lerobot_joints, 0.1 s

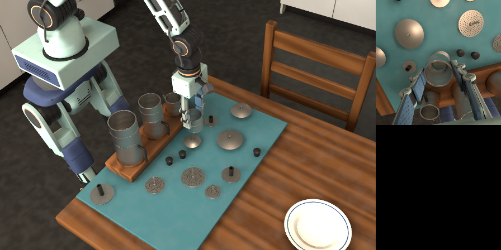R joints -11 35 -3 113 3 31 6, 475 65 143, 1 0 -100, 0 -100 0, 55. Torso joints 410. Base. Camera 1032 -655 1090, -43 53 -74, 82 57 -7
{"j1.pos": -11.0, "j2.pos": 34.7, "j3.pos": -3.3, "j4.pos": 113.4, "j5.pos": 3.4, "j6.pos": 31.4, "j7.pos": 5.6, "grip.pos": 40, "t1.pos": 410.4, "forward.pos": 0.0, "left.pos": 0.0, "turn_left.pos": 0.0}

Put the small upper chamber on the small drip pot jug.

{"j1.pos": -14.8, "j2.pos": 28.6, "j3.pos": -3.5, "j4.pos": 119.9, "j5.pos": 3.3, "j6.pos": 31.6, "j7.pos": 9.1, "grip.pos": 33, "t1.pos": 410.4, "forward.pos": 0.0, "left.pos": 0.0, "turn_left.pos": 0.0}
